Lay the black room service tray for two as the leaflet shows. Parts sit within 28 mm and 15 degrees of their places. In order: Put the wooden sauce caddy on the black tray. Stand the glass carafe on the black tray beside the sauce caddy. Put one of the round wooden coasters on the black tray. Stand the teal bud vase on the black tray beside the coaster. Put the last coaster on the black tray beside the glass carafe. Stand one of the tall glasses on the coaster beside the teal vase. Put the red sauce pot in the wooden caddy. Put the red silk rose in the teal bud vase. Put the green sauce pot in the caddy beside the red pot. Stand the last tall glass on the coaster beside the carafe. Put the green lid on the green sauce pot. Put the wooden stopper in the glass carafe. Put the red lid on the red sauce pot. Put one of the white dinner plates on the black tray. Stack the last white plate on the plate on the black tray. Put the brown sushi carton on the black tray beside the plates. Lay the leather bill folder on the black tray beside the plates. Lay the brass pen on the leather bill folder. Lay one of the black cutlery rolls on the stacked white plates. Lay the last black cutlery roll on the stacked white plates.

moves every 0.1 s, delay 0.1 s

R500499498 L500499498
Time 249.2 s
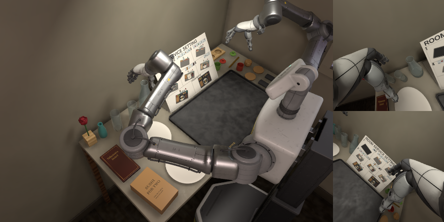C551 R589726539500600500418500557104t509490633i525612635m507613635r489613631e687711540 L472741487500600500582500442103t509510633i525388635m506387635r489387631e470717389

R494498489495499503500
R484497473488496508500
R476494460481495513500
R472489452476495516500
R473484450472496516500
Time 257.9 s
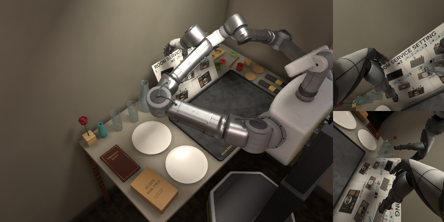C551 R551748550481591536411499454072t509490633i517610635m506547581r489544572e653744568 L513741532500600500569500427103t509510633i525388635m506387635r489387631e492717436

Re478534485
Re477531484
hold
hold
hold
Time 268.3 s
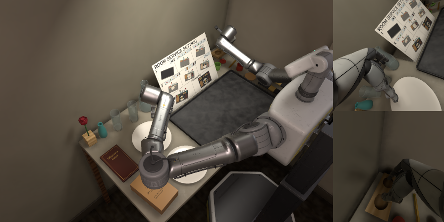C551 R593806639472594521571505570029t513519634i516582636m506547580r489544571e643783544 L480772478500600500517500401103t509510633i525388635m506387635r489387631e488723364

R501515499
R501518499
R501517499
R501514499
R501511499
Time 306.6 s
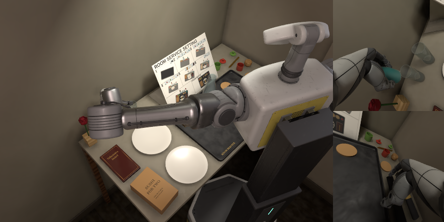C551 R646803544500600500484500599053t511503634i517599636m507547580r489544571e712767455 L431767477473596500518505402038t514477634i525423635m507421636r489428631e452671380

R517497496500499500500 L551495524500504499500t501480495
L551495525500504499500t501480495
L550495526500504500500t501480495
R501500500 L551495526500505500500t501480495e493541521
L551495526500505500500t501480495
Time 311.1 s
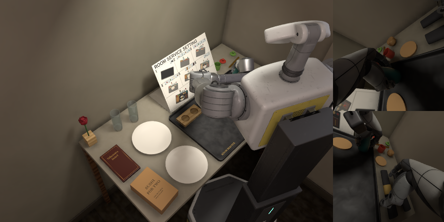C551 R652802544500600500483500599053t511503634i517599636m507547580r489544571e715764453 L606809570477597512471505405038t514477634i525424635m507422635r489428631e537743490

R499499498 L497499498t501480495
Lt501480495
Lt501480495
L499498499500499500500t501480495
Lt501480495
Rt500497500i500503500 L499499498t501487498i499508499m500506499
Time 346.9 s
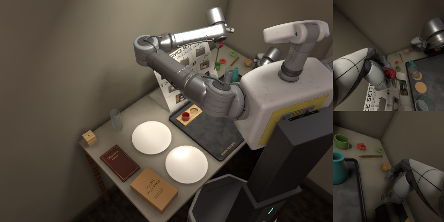C551 R638804578500600500500500600054t513515634i525586635m506586636r489587631e694769484 L572731552500600499457499410024t515472634i525431636m506432635r488436632e485691490

L549502526t497492498e546501529
L546507525t497492498
L541516522t497492498
L534521518t497492498
L526523514t497492498
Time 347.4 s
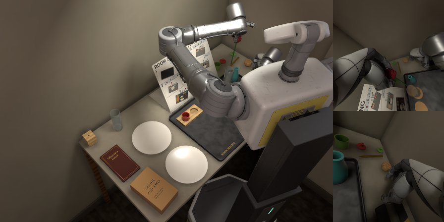C551 R638804578500600500500500600054t513515634i525586635m506586636r489587631e694769485 L598737566500600499457498410024t515472634i525431636m506432635r488436632e508694502

L518521510t497492498
L512517506t497492498
L507512503t497492498
L502505501t497492498
Lt497492498
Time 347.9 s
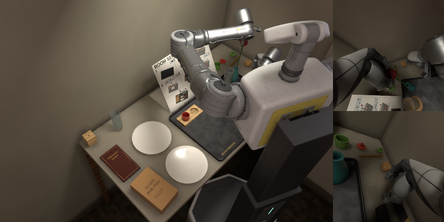C551 R638804578500600500500500600054t513515634i525586635m506586636r489587631e694769485 L605745570500600499457499410024t515472634i525431636m506432635r488436632e515699504

L499499499501500500500t497492499
Lt497492499
Lt497492498
Lt497492498
Lt497492498
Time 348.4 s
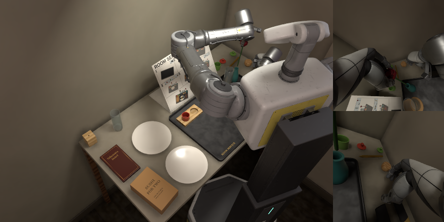C551 R638804578500600500500500600054t513515634i525586635m506586636r489587631e694769485 L605745570500600500457500410024t515472634i525431636m506432635r488436632e515699504

Lt497492498
Lt497492498
Lt497492498
Lt497492498
L499499498t497492498
R499499498 L498499497t497492498
L497499497t497492498
Lt497492498
Lt497492498
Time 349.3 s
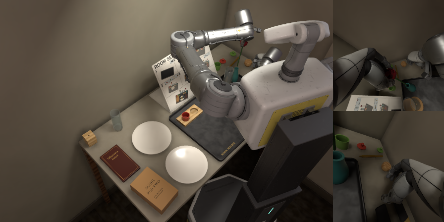C551 R638804578500600500500500600054t513515634i525586635m506586636r489587631e694769484 L604745570500600500457500410024t515472634i525431636m506432635r488436632e514699504

Lt497492498
Lt497492498
L499500498t497492498
L499501498502500499500t497492498
L499506498t497492498
L499511498t497492498i500505498m501502499
L499517498t497492498
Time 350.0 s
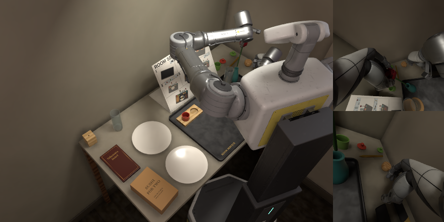C551 R638804577500600500500500600054t513515634i525586635m506586636r489587631e694769484 L604747570501600502457502410024t515472634i525431636m506432635r488436632e514702503

L500523498t497492498
L500528498t497492498i500504499e502515497
L499530498t497492498
L499530499t497492498
L499529499t497492499
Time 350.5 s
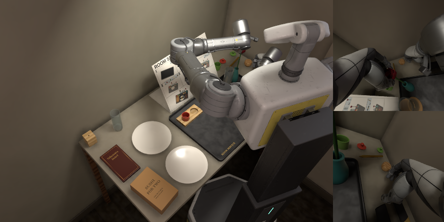C551 R638804578500600500500500600054t513515634i525586635m506586636r489587631e694769484 L604761570501600501457501410024t515472634i526431635m507432635r488436632e515710501

L499524498t497492499
L499518498t497492498
L500510498t497492498
Lt497492498
Lt497493498
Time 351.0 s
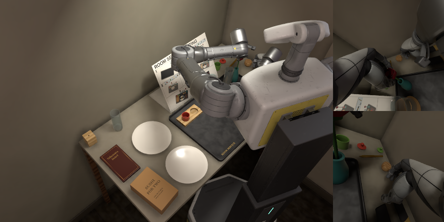C551 R638804578500600500500500600054t513515634i525586635m506586636r489587631e693769484 L604771570501600501457502410024t515472634i526431635m507431635r488436632e516716500

L499499499t497493498
Ri500501500 Lt497493498i499504499
Rt500497500i500503500m500503499r500503500 L499500498t499497500i500502500m500501500
L499500498t500500501i500499500m500499500
L499500499t500501500r500499500
R499498499m500501500 L499500499i500499500m500499500
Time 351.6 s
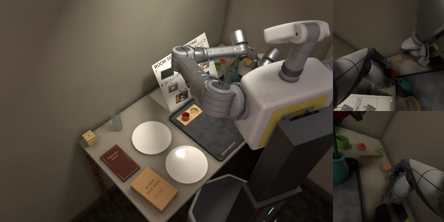C551 R638804577500600500500500600059t512513634i525589635m507589635r489589631e693769484 L604771570501600502457502410027t515474635i526430635m507430635r488436632e516716500

R494496501500496500500 Lt500501500i500499500m500499500r500498500
R488492503500490500500 Lt500502500i500498500m500498500r500497500
R482488505500485500500 L499490498t499505500i500493500m500493500r500493500
R478485506500482500500 L499477498t499507500i499490500m500489500r500488500
R476484507501481500500 L491468494t499509500i499488500m500488500r500484500
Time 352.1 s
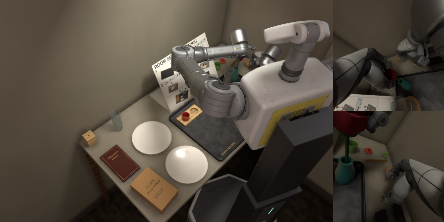C551 R631800580500600500481500598060t512513634i525589635m507589635r489589631e694766490 L604768570501600502457502410039t514479634i526423636m507423635r488429632e515714500

R476484507501480500500 L479468487500501500500t498510500i499489500m499488500r500483500e476480498
R475484506500480500500 L464476480t498510500i500489500m499489500r500485500e461483490
R475484507500480500500 L454486475500501500500t498511500i500489500m500489500r500487500e454489483
R475484507500480501500 L449494472499502500500t499507500m500493500
R476484507500480501500 L448498472t500503500
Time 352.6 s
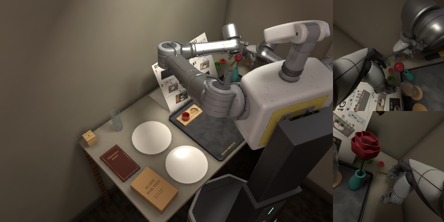C551 R618793584500600500447500585060t512513634i525589635m507589635r489589631e695758502 L586758560501600502455502411071t511494634i525406636m507406636r488406632e495707494

R477485507500481500500 L449499472
R477486507500481500500 L449500472499501501500
R477488507500480501500 L448500471499502501500
R476490507500480501500 L448501471499502500500e457489461
R476493507500480500500 L448500471499502500500
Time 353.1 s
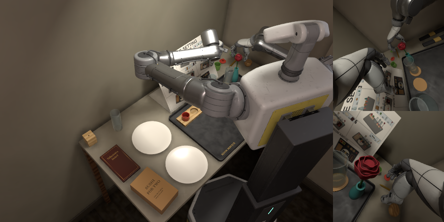C551 R606787588500600500421500561060t512513634i525589635m507589635r489589631e691748515 L560757546500600502453502412072t511494634i525405636m507405635r488405632e472705476

R476495507500480500500 L448500471
R476497507500480500500 L448500472499501500500
R476497507500481501500 L448500472499502500500
R476498507500481501500 L448499472
R477498507500480500500 L449500472499501500500
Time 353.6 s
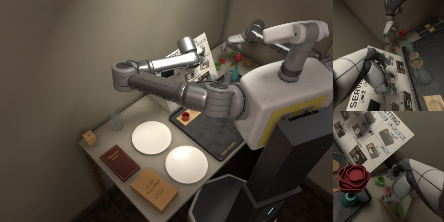C551 R594786593500600500404500529060t512513634i525589635m507589635r489589631e680741526 L533757533500600502450502413072t511494634i525405636m507405635r488405632e454698450

R477498507500480500500 L450500472499502500500e481475453
R477497507500481500500 L450499472e485472455
R479503507500482500500 L450500472499501500500e488471455
R483510506501485500500 L450500472499501500500
R489520503501490501500 L450499473
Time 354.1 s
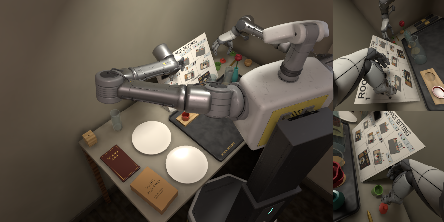C551 R582788597500600500400500496060t512513634i525589635m507589635r489589631e663734534 L506758518501600501448501415072t511494634i525405636m507405635r488405632e446684425

R496529500 L451499473499502501500
R501532499 L451501473
R502527499 L452503473
R502516499 L452507473500501500500
L452512473500502500500
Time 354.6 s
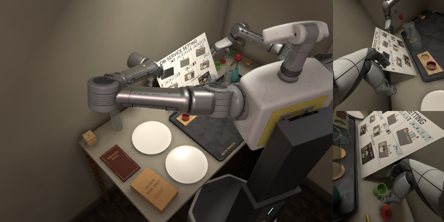C551 R581801597500600500400500493060t512513634i525589635m507589635r489589631e657738532 L480760505501600501446501416072t511494634i525405636m507405635r488405632e446673406

L453514474499502501500
R501499499 L454515474499502501500
L453514474
L453515473499502500500
L454515474
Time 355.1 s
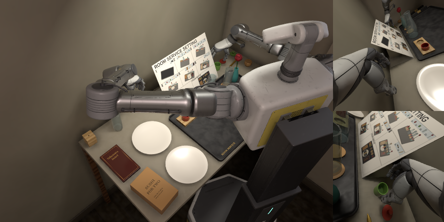C551 R581801597500600500400500493060t512513634i525589635m507589635r489589631e657738532 L454768491501600501444501417072t511494634i525405636m507405635r488405632e447671398

L456515475e499505501
L461514478499501501500
L466512481500502501500
L474512485
L480511488
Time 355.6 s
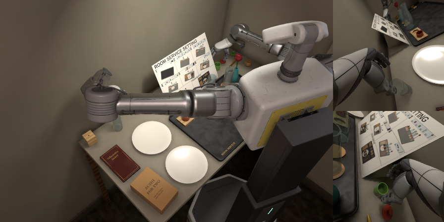C551 R581801597500600500400500493060t512513634i525589635m507589635r489589631e657738532 L434775481501600501442501419072t511494634i525405636m507405635r488405632e447674398

L489507493
hold
hold
hold
hold
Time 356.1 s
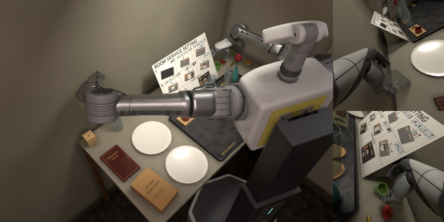C551 R581801597500600500400500493060t512513634i525589635m507589635r489589631e657738532 L431778479500600500442500419072t511494634i525405636m507405635r488405632e447676398

hold
L501499499
L502499499
R502499500 L503499500
hold
R502499499
hold
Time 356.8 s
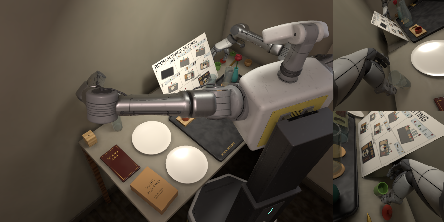C551 R581801597500600500400500493060t512513634i525589635m507589635r489589631e657738532 L431778479500600500442500419072t511494634i525405636m507405635r488405632e447676398

hold
R502508499t500503500i500497500m500498500r500498500
R502516499t501505500i500495500m500495500r500495500
R501520499r500495500
R501518499t501504500i500495500m500495500r500495500
R501514499t501504500i500495500m500495500r500495500
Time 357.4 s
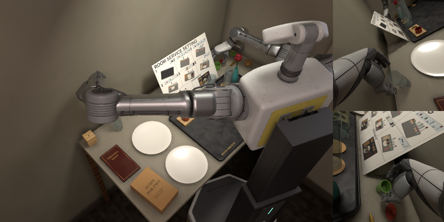C551 R581809597500600500400500493050t513517634i525583635m506584635r489584631e654740531 L431778479500600500442500419072t511494634i525405636m507405635r488405632e447676398

R501510499500500500500t501504500i500495500m500495500r500495500
R502505499t501504500i500495500m500495500r500495500
R502501499t501504500i500496500m500495500r500495500
R501499499t501504500i500496500m500495500r500495500
R500498499t500501500i501500500m500501500r500495500
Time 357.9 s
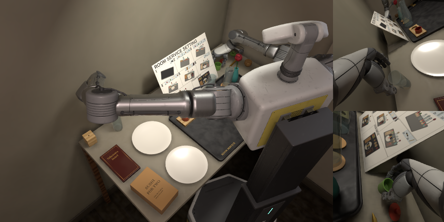C551 R581812598500600500400500493039t514521634i525577635m506577635r489576632e652740531 L431778479500600500442500419072t511494634i525405636m507405635r488405632e447676398

R499499499t500506499i500498500m500500499
R499499499t501512498i499495499m500498499
Rt501515497i499492498m500496499
Rt501513497
Rt501513497i499491498m500494499r500498500
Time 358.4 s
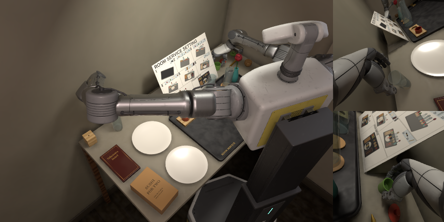C551 R581812598500600500400500493037t514524634i525577635m506578635r489573631e651740531 L431778479500600500442500419072t511494634i525405636m507405635r488405632e447676398

Rt501513497
R501497498t501513498
R501488498t501513498
R501476499t501513498
R502462500t501514497
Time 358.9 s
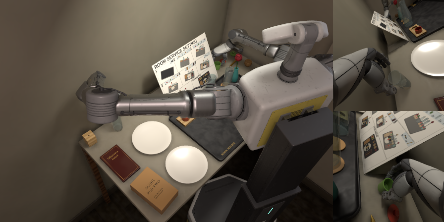C551 R580807597500600500400500493037t514524634i525577635m506577635r489571631e654739531 L431778479500600500442500419072t511494634i525405636m507405635r488405632e447676398

R502451499t501514497
R502445499t501514497e515480511
R502444499t501514497
R501444499t501514497
R499445497t500514497
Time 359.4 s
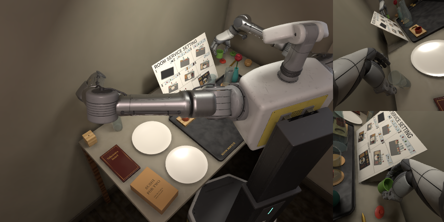C551 R581781597500600501400500493037t514524634i525577635m506577635r489571631e663731536 L431778479500600500442500419072t511494634i525405636m507405635r488405632e447676398

R493445493499502500500t500514497
R486449489499505500500t500514497
R477455482500508500500t500514497
R470463476500510500500t500514497
R464475470500512500500t500514497
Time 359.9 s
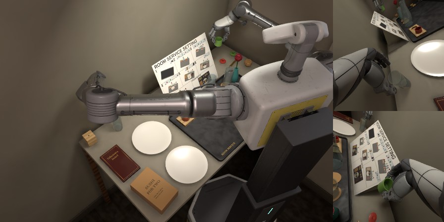C551 R571756591500600501400500503037t514524634i525577635m506577635r489571631e663724539 L431778479500600500442500419072t511494634i525405636m507405635r488405632e447676398

R462486466499514500500t500514497
R462495462499515501500t500514497
R464502459500515501500t500514497
R467509457500515501500t500514497
R471515456500514501500t500514497
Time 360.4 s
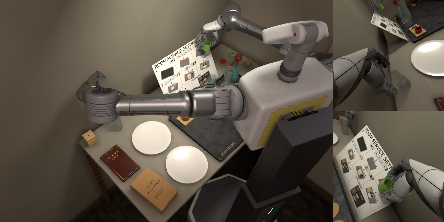C551 R552754571500600500404500529037t514524634i525577635m506577635r489571631e655731536 L431778479500600500442500419072t511494634i525405636m507405635r488405632e447676398

R475522457500514500500t500514497
R479527458500514500500t500514497
R482531458500513500500t500514497
R485532457500513500500t500514497
R488533457500512500500t500514497
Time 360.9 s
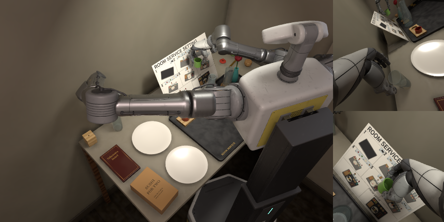C551 R540769549500600500415500552037t514524634i525577635m506577635r489571631e645747526 L431778479500600500442500419072t511494634i525405636m507405635r488405632e447676398

R491534458500512500500t500514497
R493534457500512500500t500514497
R495533456500512500500t500514497
R497533455500512500500t500514497
R499532456500511500500t500514497
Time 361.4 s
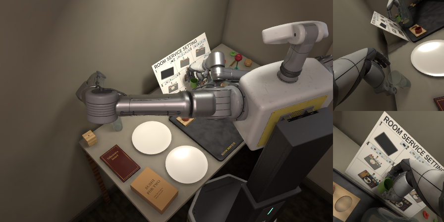C551 R536787527500600500428500570037t514524634i525577635m506577635r489571631e639763509 L431778479500600500442500419072t511494634i525405636m507405635r488405632e447676398

R501530458500510500500t500514497
R503528461500510500500t500514497e495518470
R504524466500509500500t500514497e496514475
R504519472500507500500t500514497
R503514479500505500500t500514497
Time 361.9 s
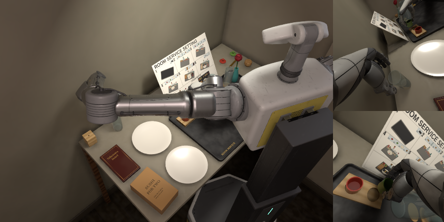C551 R537801507500600500442500581037t514524634i525577635m506577635r489571631e638773493 L431778479500600500442500419072t511494634i525405636m507405635r488405632e447676398

R503510485500503500500t500514497
R502505491t500514497
Rt500514497
Rt500514497
Rt499514497
Rt499514497
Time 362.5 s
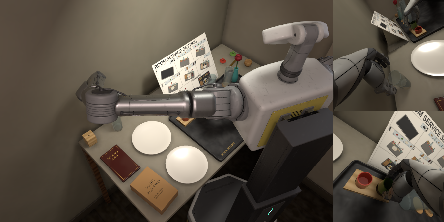C551 R537803504500600500443500582037t514524634i525577635m506577635r489571631e637774490 L431778479500600500442500419072t511494634i525405636m507405635r488405632e447676398

Rt499514497
Rt499514497
Rt499514497
Rt499514497
Rt499514497
Rt499514497
R502501500t499513497
R503503500t499513497
R503506499t499514497
R502509499t499514497
R502510500t499514497
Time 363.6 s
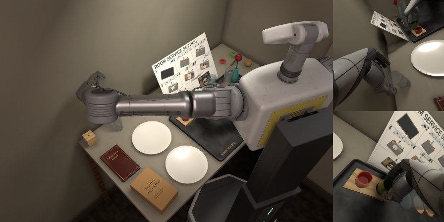C551 R537806504500600500443500582037t514524634i525577635m506577635r489571631e639775489 L431778479500600500442500419072t511494634i525405636m507405635r488405632e447676398

R501509500t499514497
R501506499t499513497
Rt499513497
Rt499514497
Rt499514497
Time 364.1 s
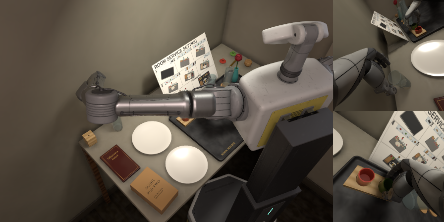C551 R537809504500600500443500582037t514524634i525577635m506577635r489571631e639775488 L431778479500600500442500419072t511494634i525405636m507405635r488405632e447676398

Rt499514497
Rt499513497 Le499507499
Rt499513497 Le499514494
Rt499514497 Le499517492
Rt499513497 Le500518490
Rt499513497 L502499499500500500500e499520492
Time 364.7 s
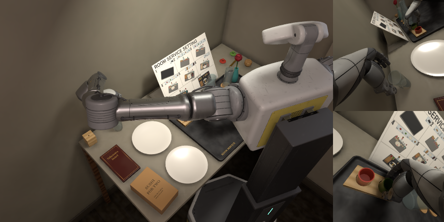C551 R537809504500600500443500582037t514524634i525577635m506577635r489571631e639776488 L431778479500600500442500419072t511494634i525405636m507405635r488405632e447681394

Rt499513497 Le501522489
Rt499513497 Le501524489
Rt499513497e498500501 L502499500e502528489
Rt499513497 Le503530488
Rt499513497 Le504535489
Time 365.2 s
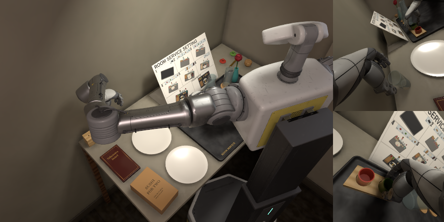C551 R537809504500600500443500582037t514524634i525577635m506577635r489571631e639775489 L432778479500600500442500419072t511494634i525405636m507405635r488405632e448692388

Rt499513497 Le506539489
Rt498513497 Le508544491
Rt498513498 Le510549495
Rt498513498 Le512553500
Rt498513497 Le515554504
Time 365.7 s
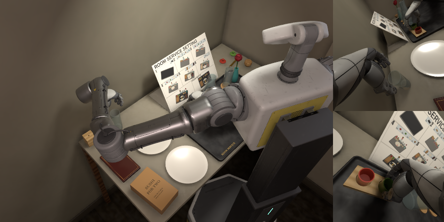C551 R537809504500600500443500582037t514523634i525576635m506577635r489571631e639775489 L432778479501600500442501419072t511494634i525405636m507405635r488405632e452715383

Rt498514497 Le517554510
Rt498514497 Le519553516
Rt498513497 L502498501e521552522
Rt498513497 Le522548528
Rt498513497 L502499501e519539529
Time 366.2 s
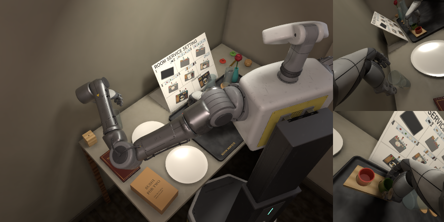C551 R537809504500600500443500582037t514523634i525576635m506577635r489571631e639775489 L431778479501600501442501418072t511494634i525405636m507405635r488405632e463742390

Rt498513497 Le511521520
Rt498513497
Rt498513497
Rt498513497
Rt498513498 Lt500502500
Rt499506499i500496499m500498499 L502505500t500498500i500503500m500504500r500503500
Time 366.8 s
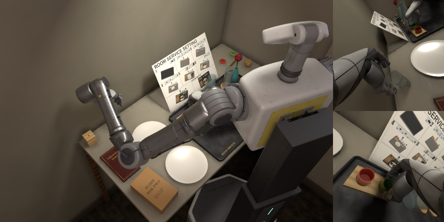C551 R537809504500600500443500582037t514523634i525576635m506577635r489571631e639775488 L431778479500600500442500419072t511494634i525405636m507405635r488405632e466747395

R501500500t500499500i500501500m500501500 L502515500500501501500i500504500m500505500r500504500
R501501500r500501500 L502522500i500504500m500505500r500504500
Rm500501500 L502523500t500497500i500504500m500505500r500505500
R501491499t500499500i500501500m500501500r500502500 L502519500i500505500m500505500r500505500
R502477499t500499500i500502500m500502500r500502500 L502515500t500497500i500505500m500505500r500505500
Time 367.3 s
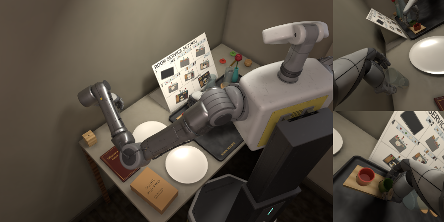C551 R537809504500600500443500582040t514522634i525578635m506579635r489572631e639775489 L431787480500600500441500419064t512491634i525410636m506412636r488410632e468750395

R503469502500501500500t499495500i500506500m500505500r500506500e492495509 L502509500t500497500i500505500m500505500r500505500
R505471506t499494500i500507500m500507500r500511500 Lt501497500i500505500m500505500r500505500
R505480507r500513500 Lt501497500i500505500m500505500r500505500
Rr500509500 Lt501496500i500505500m500505500r500505500
Lt501496500i500506500m500505500r500506500
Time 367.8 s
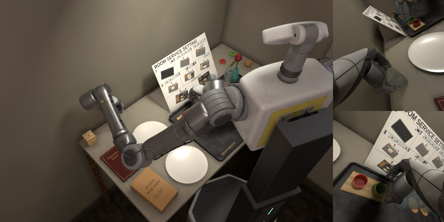C551 R539797506500600500444500583054t513516634i525585635m507586635r489585632e637774492 L432791480500600500441500419052t512487634i525418636m506420636r488418632e469751395

R501499499 Lt501495500i500506500m500506500r500506500
Lt501495500i500506500m500500499r500506500
L501499499i500502499m500501499r500505500
Lt501488499i499505499m500503499
Lt501482497i499509498m500506499
